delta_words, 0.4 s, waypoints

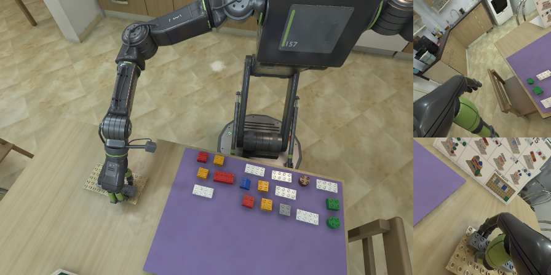R -259 712 253, 1 100 -1, -27 0 -96, 31, tips 14 23 124, 24 69 126, 6 69 124, -10 43 56, -22 41 51. L 547 433 240, 0 100 0, 11 0 99, 96, tips 15 12 123, 21 -106 124, 4 -106 125, -13 -107 122, -28 -104 102. Base. Camera 738, -1 85 53, 100 1 0

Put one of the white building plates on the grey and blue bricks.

R right 1 up 30 near 1 tipnear 1 open 9t501496500i500505499m500505501r500498509l500498508 L right 0 tipaway 0 B500500500
